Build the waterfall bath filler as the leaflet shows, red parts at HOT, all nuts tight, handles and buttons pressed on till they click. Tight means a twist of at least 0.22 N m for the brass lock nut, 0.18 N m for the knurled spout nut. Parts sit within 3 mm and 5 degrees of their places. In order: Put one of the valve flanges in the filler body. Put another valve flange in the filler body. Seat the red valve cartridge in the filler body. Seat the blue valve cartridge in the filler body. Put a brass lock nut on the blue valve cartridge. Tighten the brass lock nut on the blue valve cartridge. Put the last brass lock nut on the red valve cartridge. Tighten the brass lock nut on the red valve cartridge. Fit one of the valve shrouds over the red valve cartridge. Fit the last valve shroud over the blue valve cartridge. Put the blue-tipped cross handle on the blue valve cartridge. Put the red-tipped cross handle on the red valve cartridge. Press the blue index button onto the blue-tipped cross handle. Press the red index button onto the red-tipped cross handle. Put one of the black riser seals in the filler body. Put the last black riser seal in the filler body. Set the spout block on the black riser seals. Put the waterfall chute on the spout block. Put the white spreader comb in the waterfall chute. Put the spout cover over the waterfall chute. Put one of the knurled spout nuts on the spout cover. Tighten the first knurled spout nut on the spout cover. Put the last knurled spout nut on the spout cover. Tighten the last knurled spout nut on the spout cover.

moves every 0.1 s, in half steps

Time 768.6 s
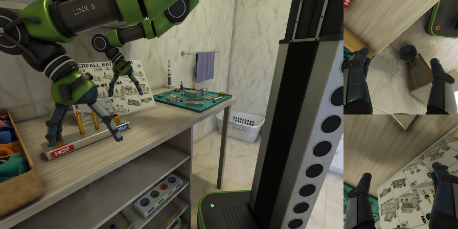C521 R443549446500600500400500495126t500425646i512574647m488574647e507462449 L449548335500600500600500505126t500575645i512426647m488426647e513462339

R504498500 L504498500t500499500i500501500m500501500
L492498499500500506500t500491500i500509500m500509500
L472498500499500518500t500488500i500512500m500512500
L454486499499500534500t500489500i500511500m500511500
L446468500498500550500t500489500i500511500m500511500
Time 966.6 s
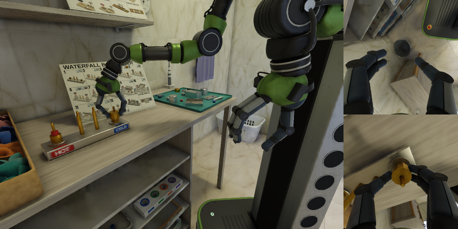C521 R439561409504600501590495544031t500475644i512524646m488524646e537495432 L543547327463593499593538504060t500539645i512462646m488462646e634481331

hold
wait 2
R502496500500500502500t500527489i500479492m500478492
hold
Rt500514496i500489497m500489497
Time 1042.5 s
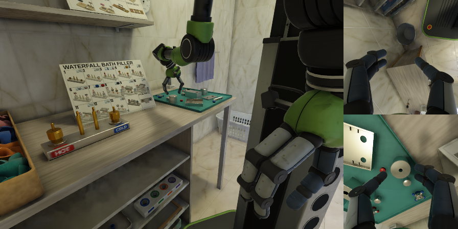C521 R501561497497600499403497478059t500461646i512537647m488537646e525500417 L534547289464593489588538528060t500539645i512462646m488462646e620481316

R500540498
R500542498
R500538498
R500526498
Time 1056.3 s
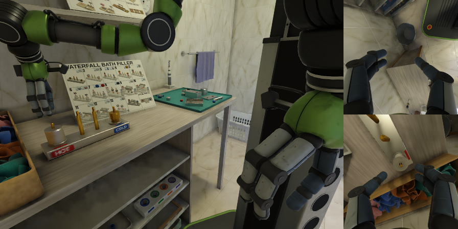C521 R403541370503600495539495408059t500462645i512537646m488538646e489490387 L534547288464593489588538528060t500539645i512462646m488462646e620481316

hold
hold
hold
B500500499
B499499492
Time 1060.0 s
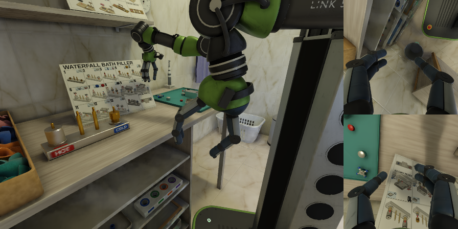C521 R473538483498600495456495410059t500462645i512537646m488538646e542497435 L513547323463593508590538480060t500539645i512462646m488462646e602481304

R632522584502540498500
R632522586502540498500
R632520586502540500500
R632520586502538500500
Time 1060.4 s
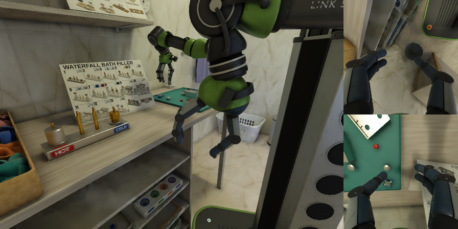C521 R494541497497600496437495422059t500462645i512537646m488538646e552499436 L513547323463593509590538480060t500539645i512462646m488462646e602481304

R632520586502538498500
R632520586502538498500
R632522586500538498500
R632522584502538498500
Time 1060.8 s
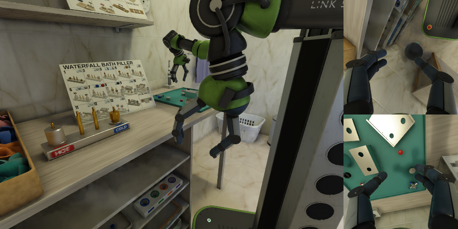C521 R514545512497600496422495437059t500462645i512537646m488538646e557500437 L513547323463593509590538480060t500539645i512462646m488462646e602481304

R630522586502538498500
R630520586502540498500
R630520586502540498500
R630522586502538498500
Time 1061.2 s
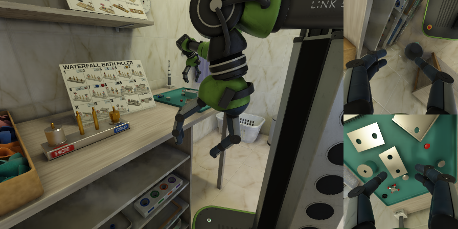C521 R535548526496600498410496456059t500462645i512537646m488538646e559499442 L513547323463593509590538480060t500539645i512462646m488462646e602481304

R626524584502536498500
R618528579502534498500
R599532566502530498500
R578538550502524498500
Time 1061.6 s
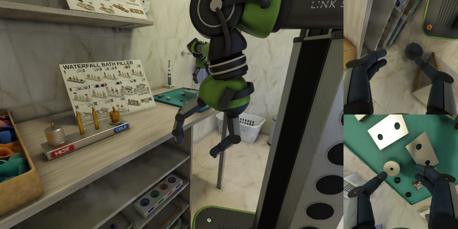C521 R553553539496600499404496473059t500462645i512537646m488538646e561497451 L514547324463593508590538480060t500539645i512462646m488462646e602481304

R548538530
R525532514
R508522505
R502512500
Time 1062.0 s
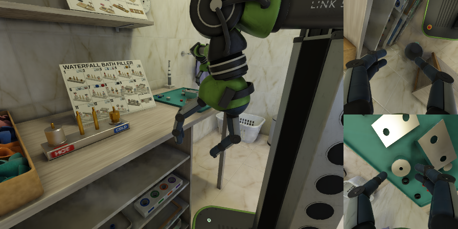C521 R557559542497600499403497477059t500462645i512537646m488538646e561496454 L514547324463593508590538480060t500539645i512462646m488462646e602481304

hold
hold
R500500498
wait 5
R498498496
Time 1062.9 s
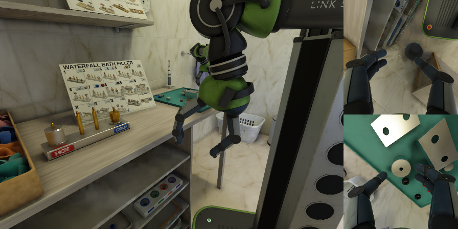C521 R557559542497600499403497477059t500462645i512537646m488538646e561496454 L513547324463593508590538480060t500539645i512462646m488462646e602481304

hold
hold
hold
hold
R500506498
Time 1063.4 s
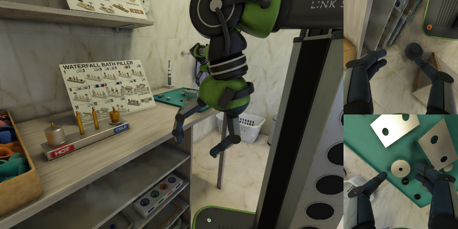C521 R557559542497600499403497477059t500462645i512537646m488538646e561496454 L513547324463593508590538480060t500539645i512462646m488462646e602481304

R498518498
R498532498
R498540498500502500500
R500540498
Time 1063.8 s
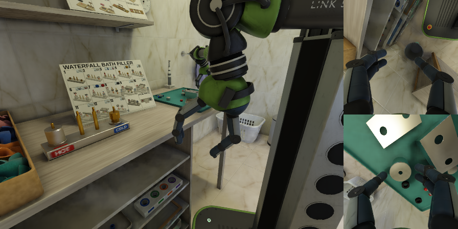C521 R557564542497600499403497478059t500462645i512537646m488538646e561496455 L514547324463593508590538480060t500539645i512462646m488462646e602481304

R500534498
R500524498500500500500
R500516498
hold
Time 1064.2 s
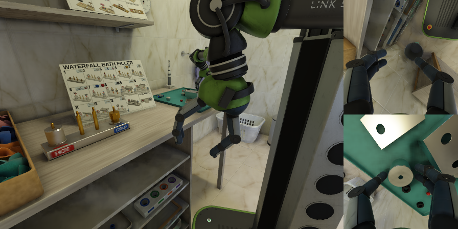C521 R557569542497600499402497478059t500462645i512537646m488538646e561496456 L513547324463593508590538480060t500539645i512462646m488462646e602481304

hold
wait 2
Rt500505500i500495500m500495500
hold
Ri500495500m500495500
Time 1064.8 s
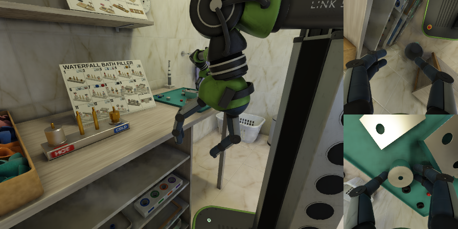C521 R557569542497600499403497478051t500466645i512534646m488534646e561496456 L513547324463593508590538480060t500539645i512462646m488462646e602481304

Rt500504500i500495500m500495500
Rt500504500i500495500m500495500
Rt500504500i500495500m500495500
Rt500499500i500495500m500495500
Rt500504500i500497500m500497500
Rt500513497i500491498m500492498
Rt500522494i500486496m500487496
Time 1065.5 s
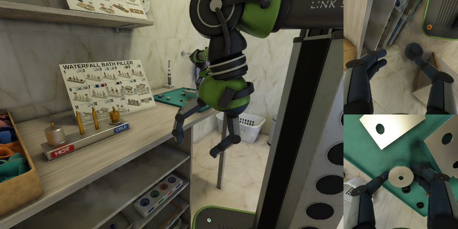C521 R557569542497600499403497478043t500469645i512529647m488529647e561496456 L513547324463593508590538480060t500539645i512462646m488462646e602481304

Rt500522493i500484496m500485496
Rt500522493i500482495m500483495
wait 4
R500496498
R500494498
R500488498
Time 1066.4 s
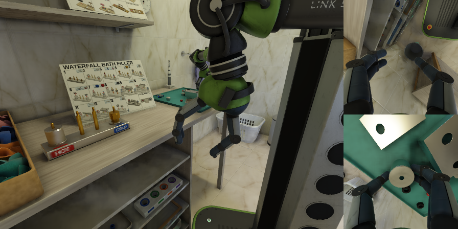C521 R557569542497600499403497478041t500470645i512529647m488529646e561496456 L514547324463593508590538480060t500539645i512462646m488462646e602481304

R500484498
R500472498
R500458496
R491436487500496500500
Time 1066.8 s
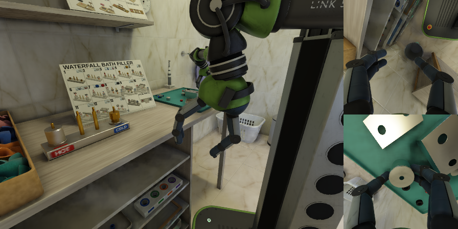C521 R557565542497600499402497478041t500470645i512529647m488529646e561496455 L513547324463593508590538480060t500539645i512462646m488462646e602481304

R478418472500490500500
R456412451500482500500
R431420425500474500500
R411438403500468500500
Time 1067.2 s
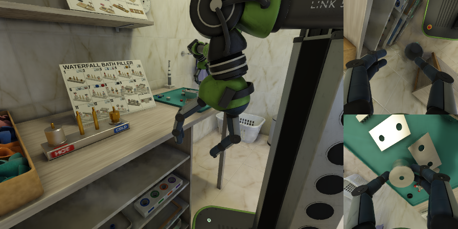C521 R551553535497600499405497470041t500470645i512529647m488529646e561498448 L514547324463593508590538480060t500539645i512462646m488462646e602481304

R400456388500464500500
R395470382498460500500
R393480380498460500500
R393484382498458502500
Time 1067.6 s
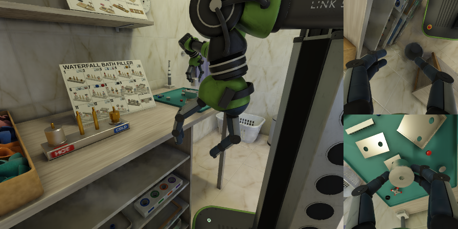C521 R535547517498600499413498451041t500470645i512529647m488529646e563501435 L513547323463593508590538480060t500539645i512462646m488462646e602481304

R393486382498458502500
R393486382498458502500
R391488380498458502500
R391488380498460502500
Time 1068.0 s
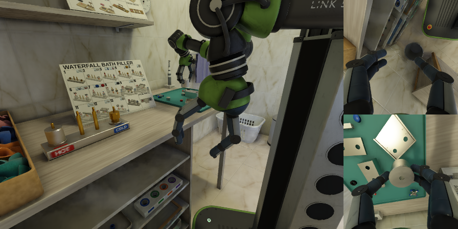C521 R518544498499600498426498432041t500470645i512529647m488529646e566501427 L513547323463593508590538480060t500539645i512462646m488462646e602481304

R391488380498460502500
R393488380498460502500
R391488382498458502500
R391486382498458502500
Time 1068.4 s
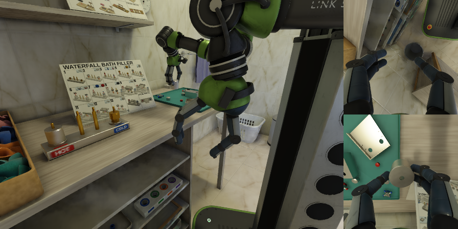C521 R501542479499600498443498418041t500470645i512529647m488529646e566501425 L513547323463593508590538480060t500539645i512462646m488462646e602481304

R391486382498458502500
R391488380498458500500
R391488380500458502500
R391486380500460502500
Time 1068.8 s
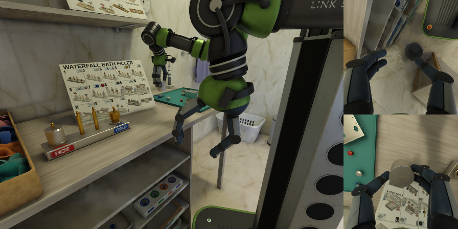C521 R484540460500600498464498407041t500470645i512529647m488529646e560501426 L513547323463593508590538480060t500539645i512462646m488462646e602481304

R391486380498460502500
R389486381498460500500
R389486381498458500500
R389486381498458500500
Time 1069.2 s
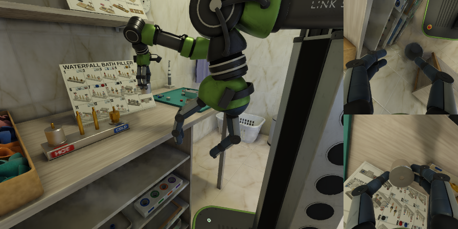C521 R467538440501600498485498401041t500470645i512529647m488529646e548499424 L513547323463593508590538480060t500539645i512462646m488462646e602481304

R391486380498458502500
R393488382498460502500
R398492386498460502500
R409500397498464502500
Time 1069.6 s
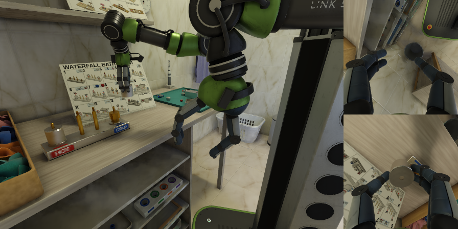C521 R449537421501600497508497400041t500470645i512529647m488529646e534495419 L513547323463593508590538480060t500539645i512462646m488462646e602481304

R424510414500470502500
R446520440500480502500
R470526466
R489524485
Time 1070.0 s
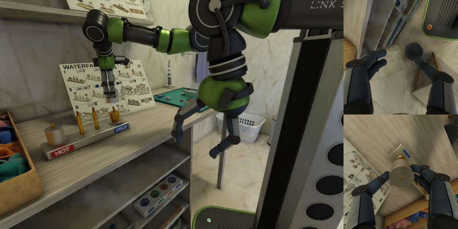C521 R439540409502600498522497402041t500470645i512529647m488529646e526491414 L513547323463593509591537480060t500539645i512462646m488462646e602481304

R498518496
hold
hold
hold
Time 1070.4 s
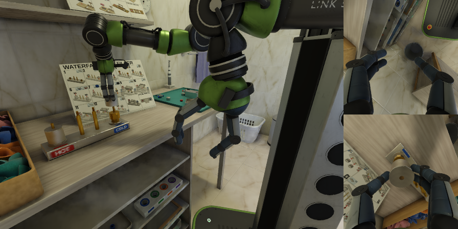C521 R439542409501600497522497403041t500470645i512529647m488529646e526491414 L513547323463593509590538480060t500539645i512462646m488462646e602481304

hold
hold
R504498502
R506498504
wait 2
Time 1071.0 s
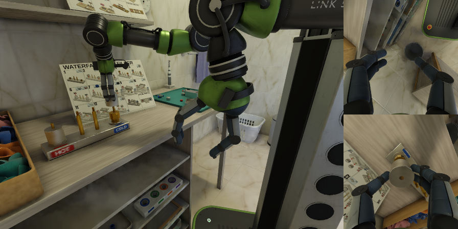C521 R439542409501600497522497403041t500470645i512529647m488529646e526491414 L513547323463593509590538480060t500539645i512462646m488462646e602481304

hold
hold
R504500502498498500500
R506502506496498498500
R506506506494498496500
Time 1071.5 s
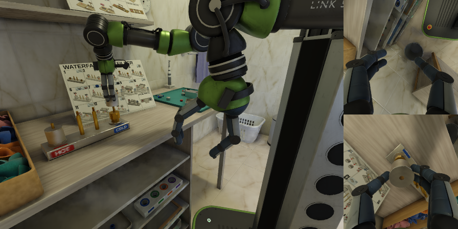C521 R439542410501600496523496403041t500470645i512529647m488529646e526491414 L513547323463593509590538480060t500539645i512462646m488462646e602481304

R504510506
R502512502
R502512500500500500500
R502512500
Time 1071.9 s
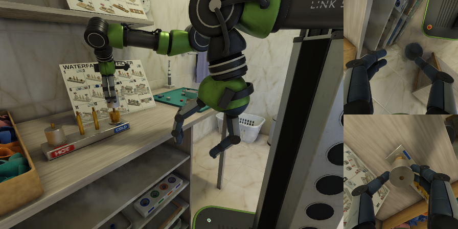C521 R439544410503600495523494403041t500470645i512529647m488529646e526491415 L513547323463593509591537480060t500539645i512462646m488462646e602481304

R504514500
R504514500
R504514500
R502512500
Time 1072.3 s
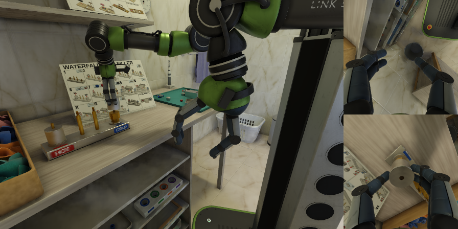C521 R440547410503600495523494403041t500470645i512529647m488529646e526491415 L513547323463593509590538480060t500539645i512462646m488462646e602481304

R502514500
R502514500
R502514500
R502512500
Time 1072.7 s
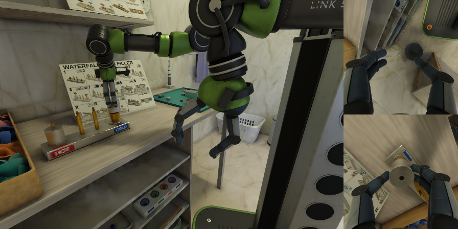C521 R439549410503600495523494403041t500470645i512529647m488529646e526491415 L513547323463593509591538480060t500539645i512462646m488462646e602481304

R502512500
R502512500
R502514500
R502516502
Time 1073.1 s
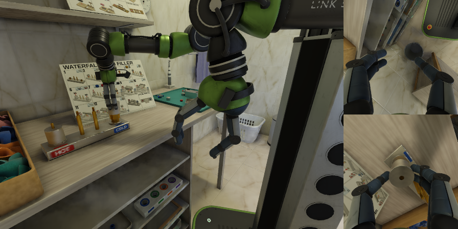C521 R439552410503600495523494403041t500470645i512529647m488529646e526491415 L513547323463593509590538480060t500539645i512462646m488462646e602481304

R504514502
R504514502
R504514502t500520494i500481494
R502514502
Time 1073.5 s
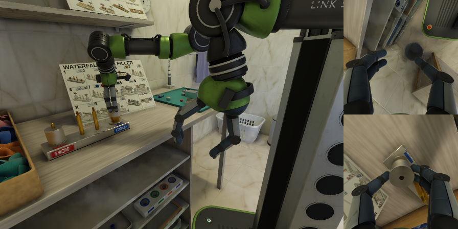C521 R439554410503600495523494403041t500470645i512529647m488529646e526491415 L513547323463593509591538480060t500539645i512462646m488462646e602481304

R502514502
R504514502
R504514502
R502498502
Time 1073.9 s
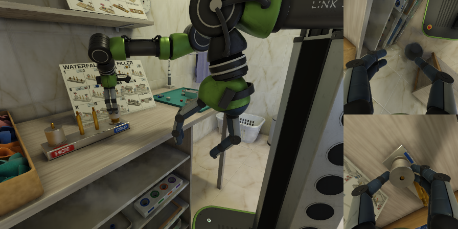C521 R439556410503600495523494403041t500471644i512529646m488529646e526491414 L513547323463593509590538480060t500539645i512462646m488462646e602481304

hold
hold
hold
hold
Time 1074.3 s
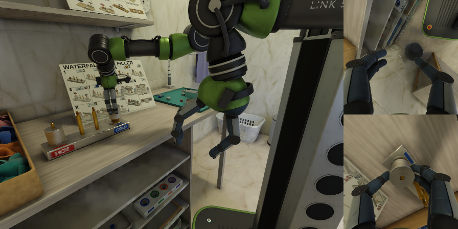C521 R439556410503600495523494403041t500471644i512529646m488529646e526491414 L513547323464593509591537480060t500539645i512462646m488462646e602481304

hold
hold
R504494504
R504490504
R502490502
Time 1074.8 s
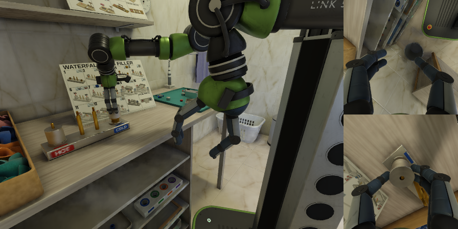C521 R439555410503600495523495403041t500471644i512529646m488529646e526491414 L513547323464593509591537480060t500539645i512462646m488462646e602481304

R500492502500502502500
R500500500
R500506500
R500510500
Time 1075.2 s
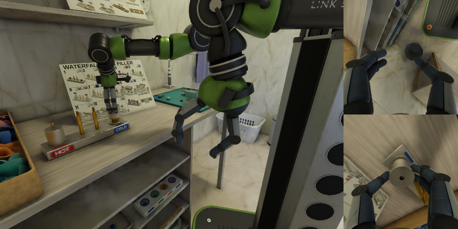C521 R439555410502600495522495403041t500471644i512529646m488529646e526491414 L513547323463593509590538480060t500539645i512462646m488462646e602481304

R502512500
R502516500
R502520502
R500516502
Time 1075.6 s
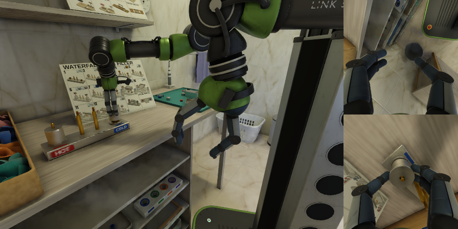C521 R439558410502600495522495403041t500471644i512529646m488529646e525490414 L513547323463593509590538480060t500539645i512462646m488462646e602481304

R500512502
R502512502
R502512502
hold
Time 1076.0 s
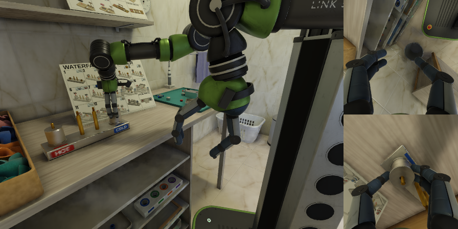C521 R439560410502600495522495403041t500471644i512529646m488529646e525490414 L513547323463593509590538480060t500539645i512462646m488462646e602481304

hold
hold
R502498500
hold
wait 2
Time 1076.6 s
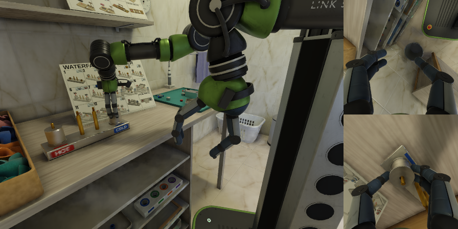C521 R439560410502600495522495403041t500471644i512529646m488529646e525490414 L513547323463593509590538480060t500539645i512462646m488462646e602481304

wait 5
Rt500512498i500488497m500489498
R500500502t500502500i500498500m500498500
R500502502t500499500i500501500m500501500
Rt500498500i500502500m500502500
Rt500497500i500503500m500503500
Rt500497500m500503500
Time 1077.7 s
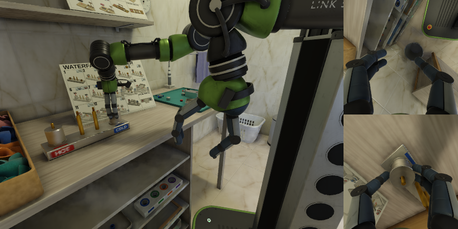C521 R439561410502600495522495403047t500468645i512532647m488532647e525490414 L513547323463593509590538480060t500539645i512462646m488462646e602481304

Ri500502500
hold
Rt500499500
R502496500i500501500
R502486500t500498501
R502466500m500501500
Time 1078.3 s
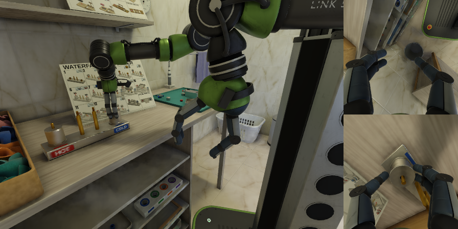C521 R439560410502600495522495403052t500465645i512534647m488534647e525490414 L513547323463593509590538480060t500539645i512462646m488462646e602481304

R508442505
R521422520500498500500
R539420543500496500500
R567442575500492500500
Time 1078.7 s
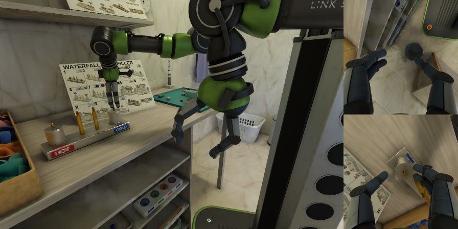C521 R442548414502600495523495403053t500464646i512534647m488535646e529492416 L513547323463593509590538480060t500539645i512462646m488462646e602481304

R587470603500490500500
R599494620500490500500
R603506628500490500500
R598512632500488500500
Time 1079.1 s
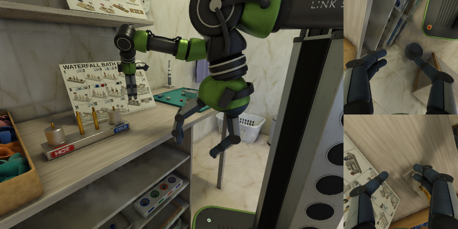C521 R457547433502600494529494404053t500464646i512534647m488535646e544498422 L513547323463593509590538480060t500539645i512462646m488462646e602481304

R592514635500488500500
R586514639500488500500
R578514642500488500500
R569514648500488500500
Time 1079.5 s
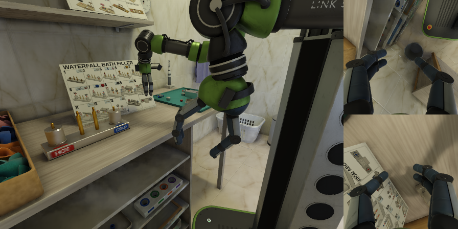C521 R469549455503600494535493407053t500464646i512534647m488535646e558501426 L513547323463593509590538480060t500539645i512462646m488462646e602481304

R559514651502488500500
R549516654502488500500
R541516655502490500500
R532514659502490500500
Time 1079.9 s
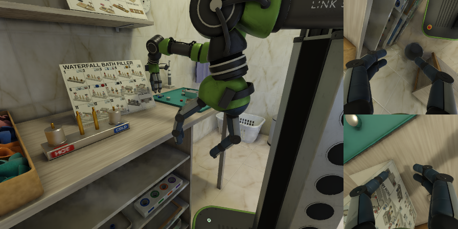C521 R477552480503600493541493409053t500464646i512534647m488535646e559501428 L513547323463593509590538480060t500539645i512462646m488462646e602481304

R524514660502490500500
R516514662502488500500
R510516661500488500500
R506518657500490500500
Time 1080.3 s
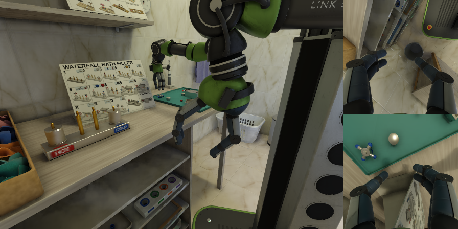C521 R479554503504600493546492412053t500464646i512534647m488535646e552499437 L513547323463593509590538480060t500539645i512462646m488462646e602481304

R503522643502492500500
R501528618502492500500
R502532586
R500532550
